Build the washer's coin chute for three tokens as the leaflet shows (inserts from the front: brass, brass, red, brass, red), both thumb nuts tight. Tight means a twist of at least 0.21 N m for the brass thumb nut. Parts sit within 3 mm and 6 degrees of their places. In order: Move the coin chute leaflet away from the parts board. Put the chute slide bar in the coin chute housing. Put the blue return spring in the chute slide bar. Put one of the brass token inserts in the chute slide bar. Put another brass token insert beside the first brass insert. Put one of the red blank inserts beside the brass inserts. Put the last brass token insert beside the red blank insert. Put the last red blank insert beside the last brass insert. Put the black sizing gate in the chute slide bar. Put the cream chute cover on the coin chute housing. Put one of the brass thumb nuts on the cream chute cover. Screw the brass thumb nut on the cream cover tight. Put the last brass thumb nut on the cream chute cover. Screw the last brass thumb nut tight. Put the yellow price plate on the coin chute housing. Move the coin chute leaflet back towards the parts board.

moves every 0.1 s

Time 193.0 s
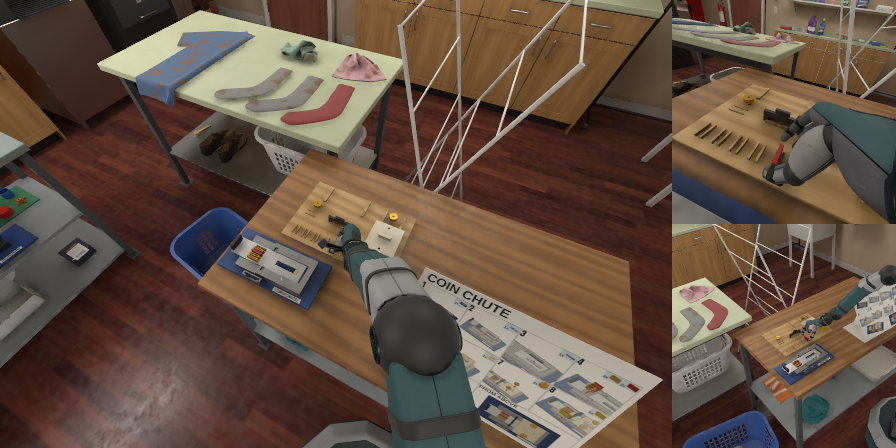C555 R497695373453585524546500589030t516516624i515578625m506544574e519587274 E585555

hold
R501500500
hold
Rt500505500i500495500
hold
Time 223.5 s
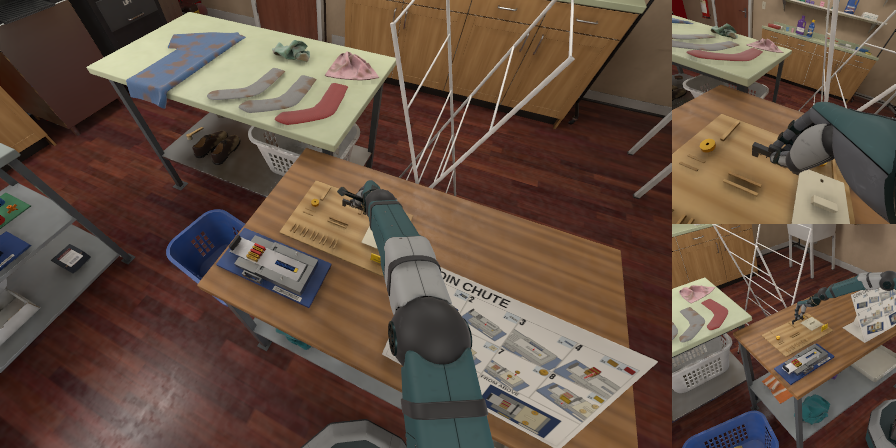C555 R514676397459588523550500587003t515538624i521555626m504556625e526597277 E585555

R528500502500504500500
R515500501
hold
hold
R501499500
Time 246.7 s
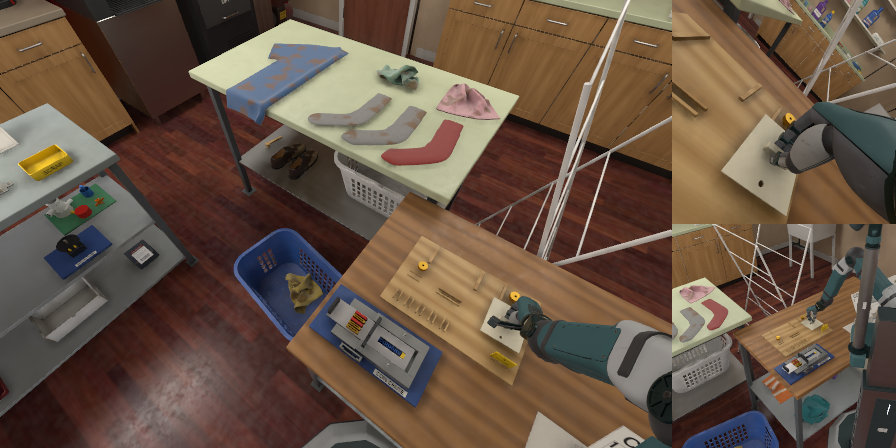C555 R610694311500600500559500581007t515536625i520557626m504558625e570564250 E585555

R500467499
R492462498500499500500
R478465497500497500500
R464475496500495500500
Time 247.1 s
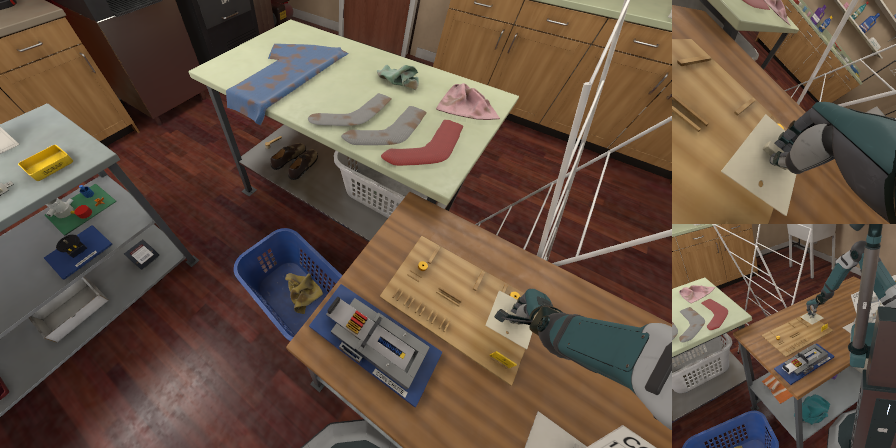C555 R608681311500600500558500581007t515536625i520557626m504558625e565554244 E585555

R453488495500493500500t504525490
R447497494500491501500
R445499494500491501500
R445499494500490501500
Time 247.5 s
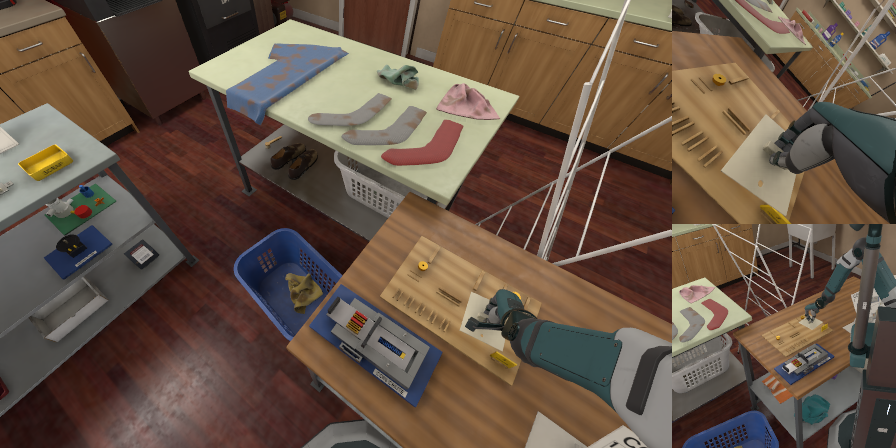C555 R586677308499600500547500588007t515536625i520557626m504558625e555548242 E585555

R445499494500489500500
R444500494499489501500
R444500495499489501500
R450500495500490501500
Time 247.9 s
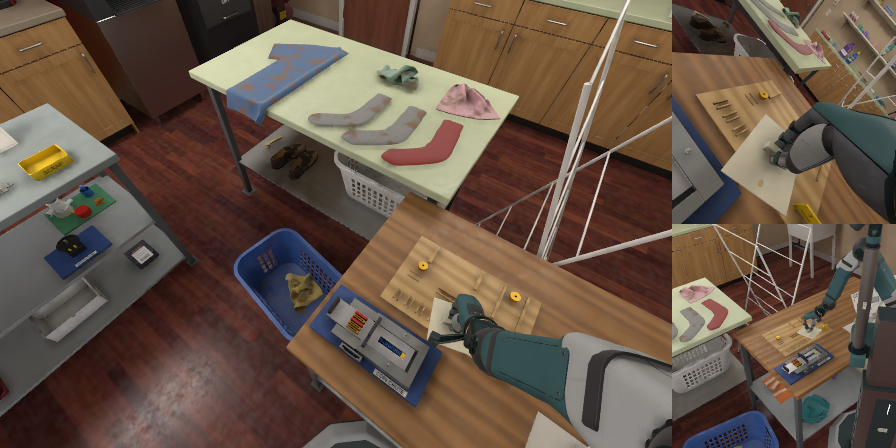C555 R564677305499600500533501594007t515536625i520557626m504558625e546544242 E585555

R460499496500491500500
R473499497500494501500
R486499500
hold
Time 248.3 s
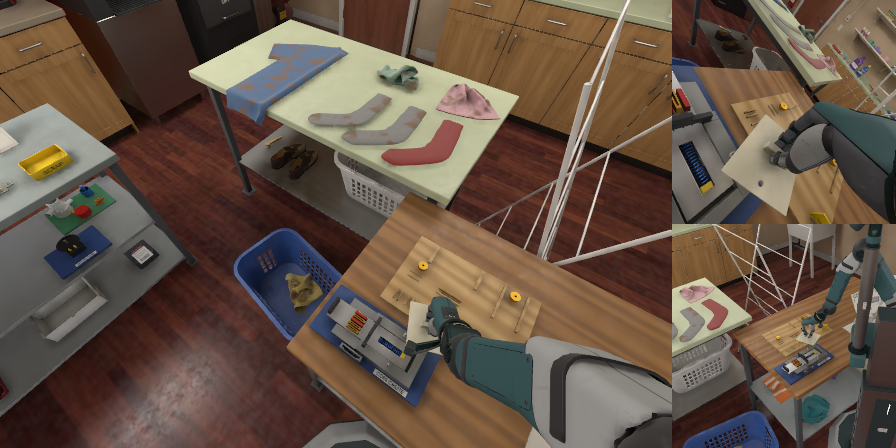C555 R553677304499600500525500597007t515536625i520557626m504557625e541543241 E585555

hold
hold
hold
B500500499
B496500491
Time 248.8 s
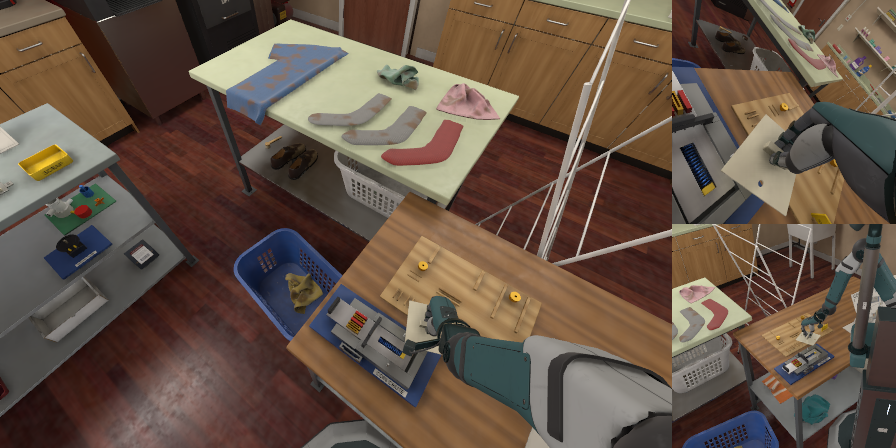C555 R552677304499600500525501597007t515536625i520557626m504557625e541543241 E585555

B490500476
R500499499 B482501459
B477501445
R501499499500500500500 B472502436
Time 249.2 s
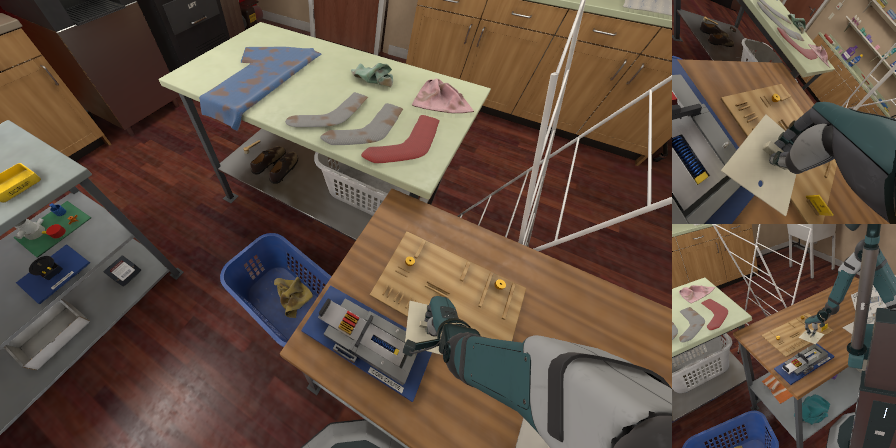C555 R552677304499600500525501597007t515536625i520557626m504558625e541543241 E585555

B470502431
B470502431
B473502437
B477501445
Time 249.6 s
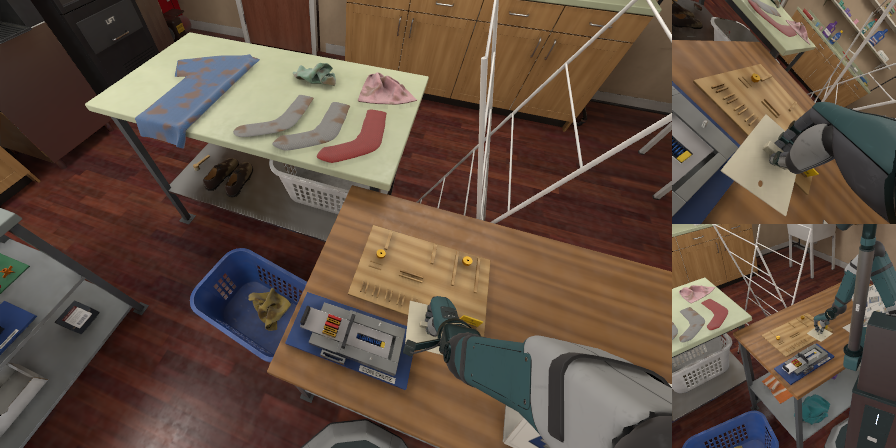C555 R552677304499600500525501597007t515536625i520557626m504557625e541543241 E585555

B482501459
R500499500 B489500475
B493500490
R500499500 B488500497
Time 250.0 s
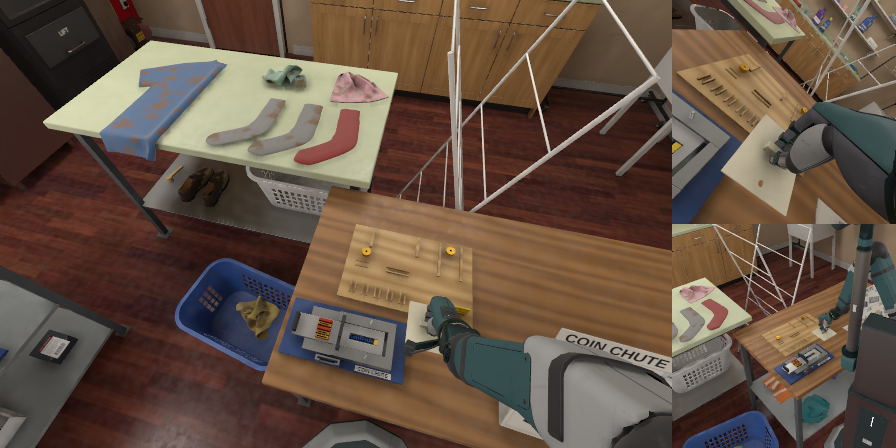C555 R552677304499600500525501597007t515536625i520557626m504557625e541543241 E585555

B474500499
Rt505526490 B458500499
B447500500
B443500500
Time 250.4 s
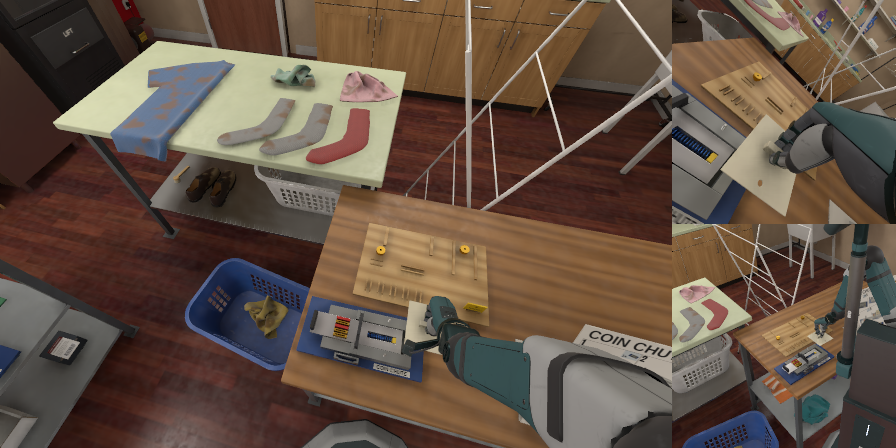C555 R552677304499600500525501597006t516536625i520557626m504557625e541543241 E585555

B445500500
B452500499
B465500499
B481500500
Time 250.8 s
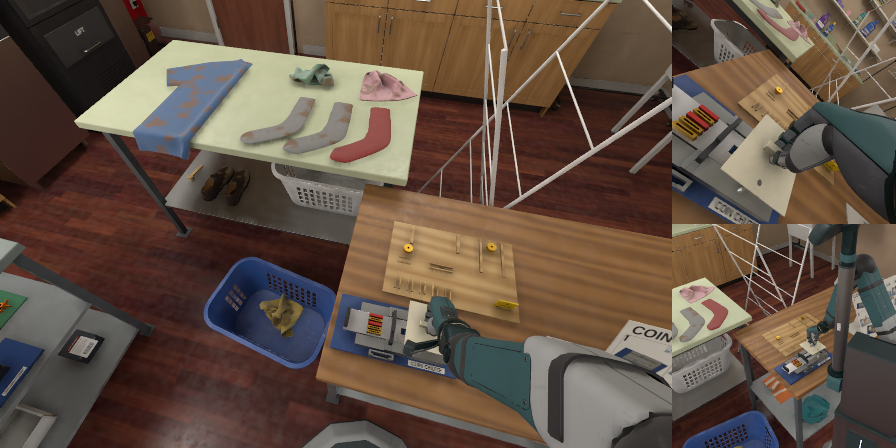C555 R553677304499600500525500597006t516536625i520557626m504557625e542543241 E585555

hold
hold
hold
hold
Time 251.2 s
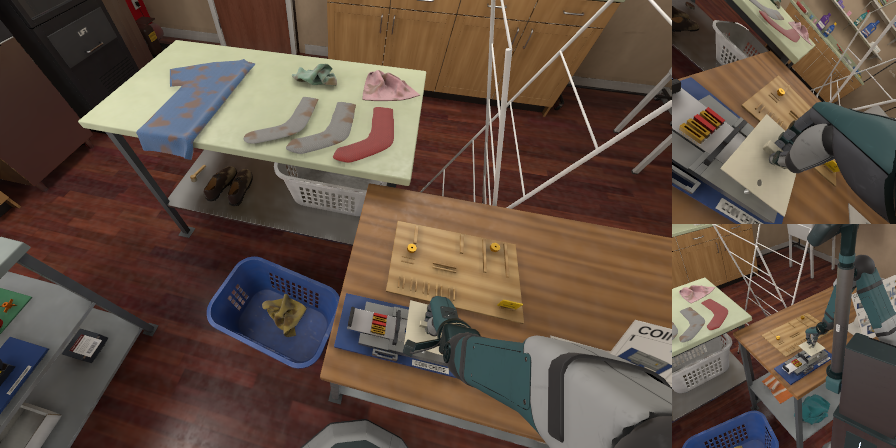C555 R552677304499600500525501597006t516536625i520557626m504557625e541543241 E585555

hold
hold
R502503497500498498500
R502507495500496496500
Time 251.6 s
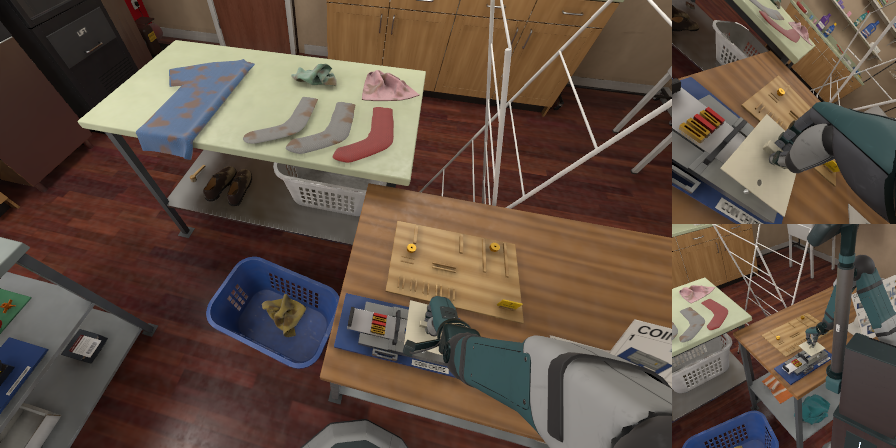C555 R552677304500600500524500597006t516536625i520557626m504557625e541544242 E585555

R502514496
R501516498
R500511500
R500503500
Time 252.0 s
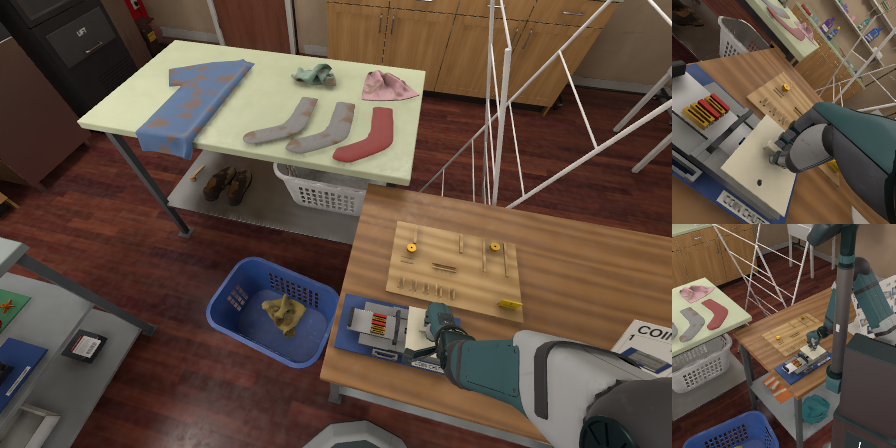C555 R553683303502600500521500598006t516536625i520557626m504557625e543547246 E585555

hold
R500499499
hold
R499501500501499499500
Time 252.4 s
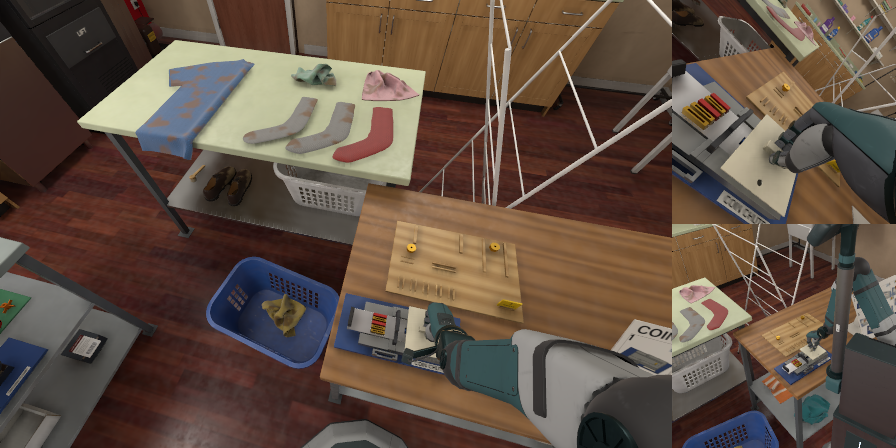C555 R553683303502600500521500598006t516536625i520557626m504557625e543547246 E585555

R499502500
R499502500
R499502500
R499502499t503525490
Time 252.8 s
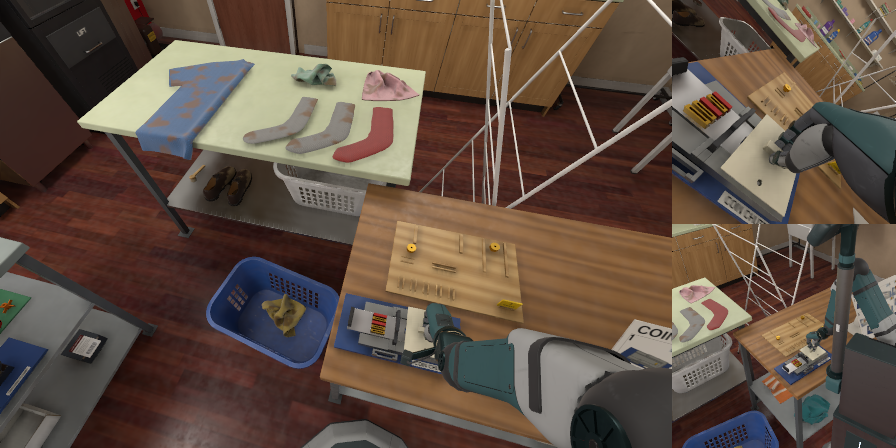C555 R553685303503600501520499598006t516536625i520557626m504557625e543548247 E585555

R500502500
R500503500
R500504500
R500504500
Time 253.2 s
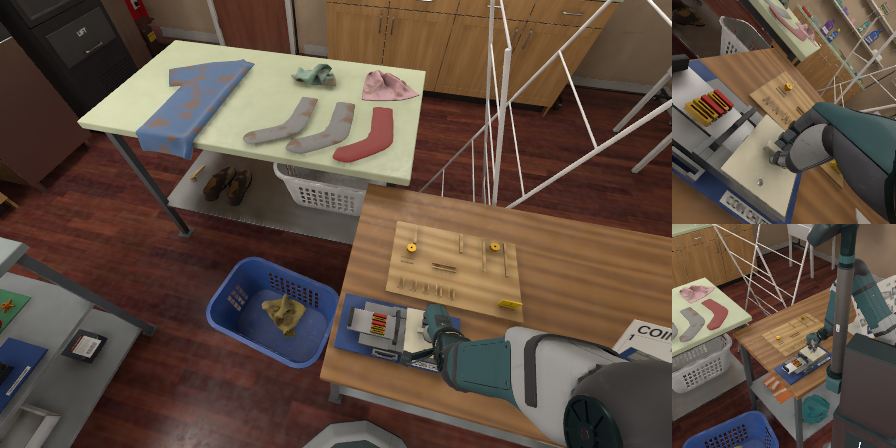C555 R553686303503600501520499598006t516536625i520557626m504557625e543550249 E585555

R500504500
R500504499
R500505499
hold
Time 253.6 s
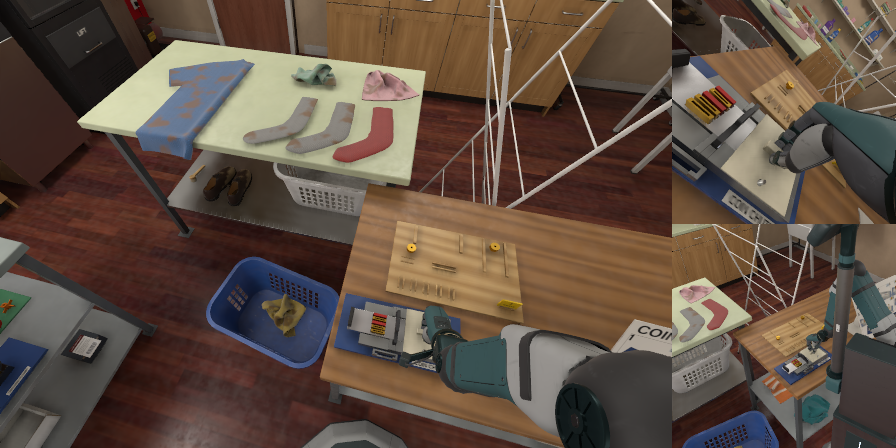C555 R553689303503600501520499598006t516536625i520557626m504557625e543551251 E585555

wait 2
R500500500t502519493i500486495m500494497
Rt501507498i500495498m500498499
Rt500499500i500501500m500501500
Rt500497500i499503500m500503500
Rt500495500i499505500m500505500
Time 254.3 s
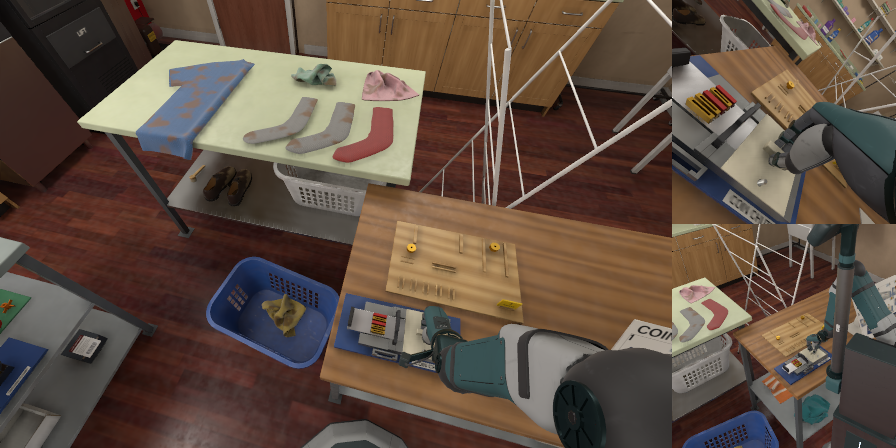C555 R553689303503600501520499598011t515534625i520559626m504559625e544551251 E585555

Rt500493499i500509499m500508500
Rt500495499i501506499m500505500
Rt500498500i501503500m500502500
R500500500i501499500
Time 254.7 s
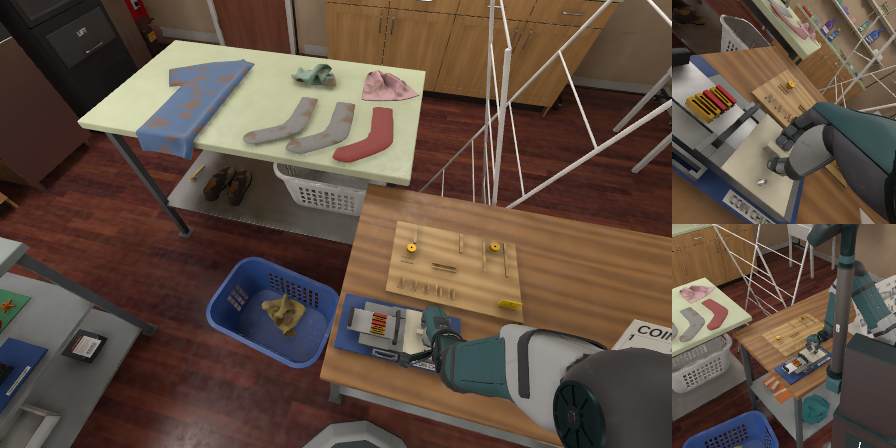C555 R553689303503600501520499598023t515528625i520566626m504565625e544551251 E585555

Rt500501500
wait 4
R500499500
R500494500
R500489500
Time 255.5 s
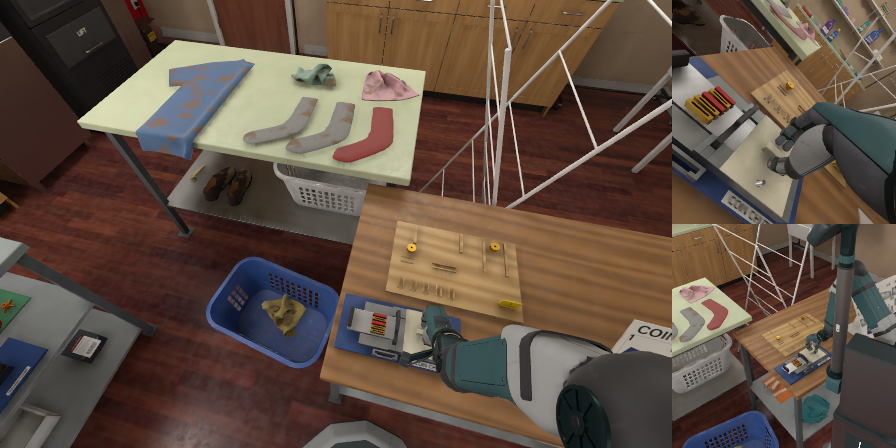C555 R553687303503600501520499598021t515529624i521565625m504565625e543551250 E585555

R500484499
R500482499
R500482500
R500484500
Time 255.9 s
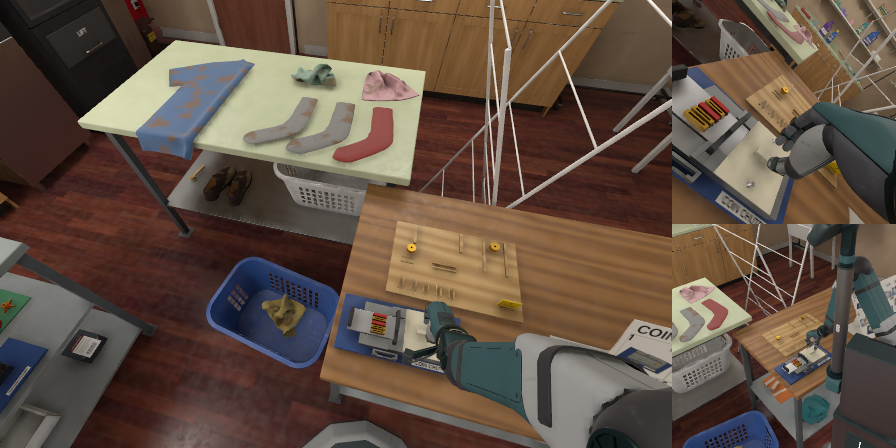C555 R553680303503600501520499598021t515529624i521565625m504565625e542546245 E585555

R500490500
R500496500
hold
hold
Rt500499500i500502500m500499500
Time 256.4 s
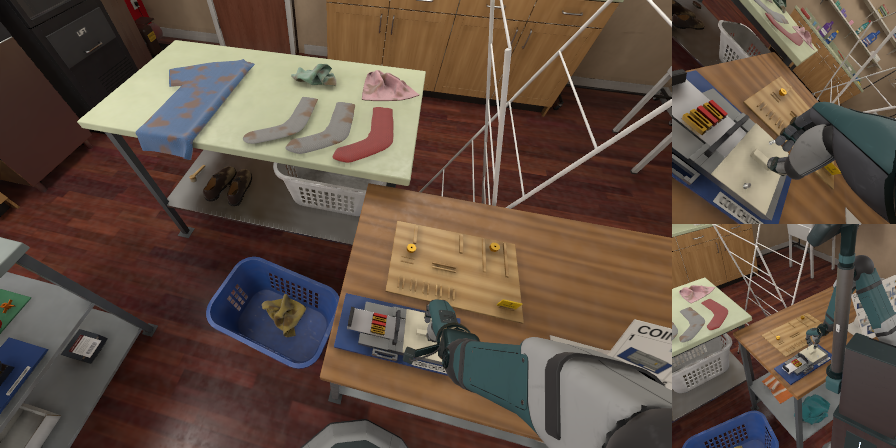C555 R553678303503600501520499598021t515529624i521565625m504565625e541544242 E585555

Rt500490502i500512503m500492494
Rt499476502i497525502m501480476
Rt500466499i495534498m502479459
Rt501471498i495528496m502488462
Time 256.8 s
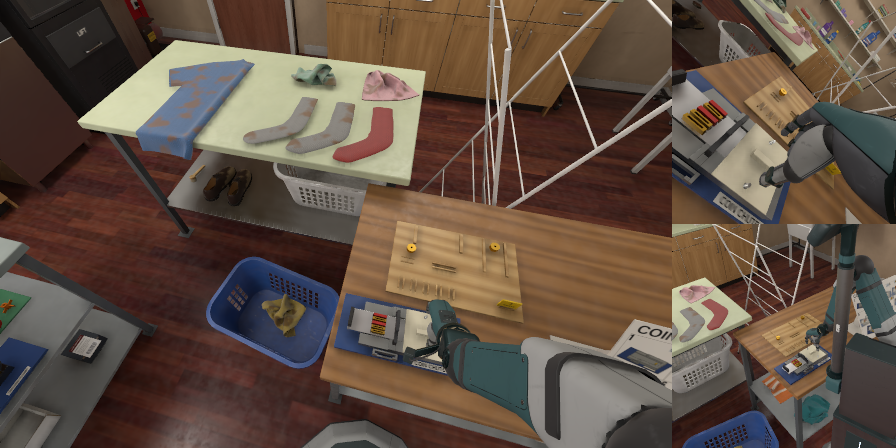C555 R553678303503600501520499598052t515502626i517595627m506543592e541544242 E585555

Rt501480496m501499476
Rt500490498m500501489
hold
Rm500500497
hold
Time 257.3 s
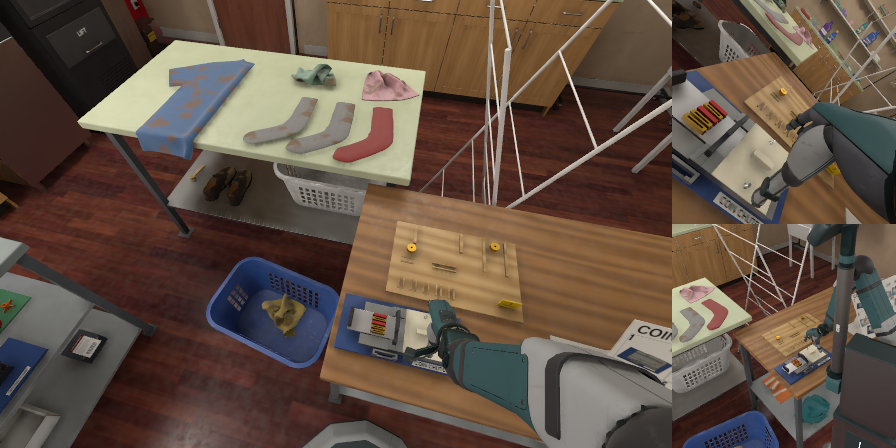C555 R553678303503600501520499598072t515488623i515605624m506543575e541544242 E585555

R501500503t500512501i500489501
R505500514t500517501i500484501
R510500527499501500500t500515501i500485501
R515500539499502501500t500512500i500487500
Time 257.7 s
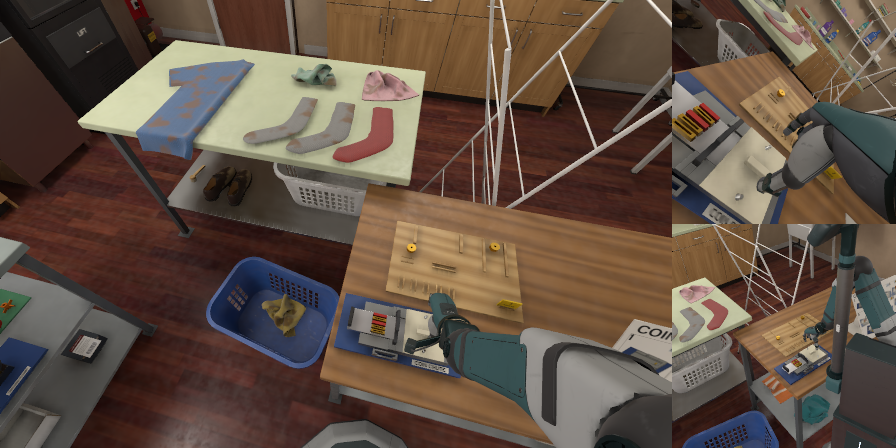C555 R555678309503600500521499598050t515503624i515590625m506544574e542546244 E585555

R518500547500502501500t500513500i500487500
R520499551501502500500t500513500i500488500
R520499551501502500500t500510500i500495500
R520499551501502500500t500502500i500496500
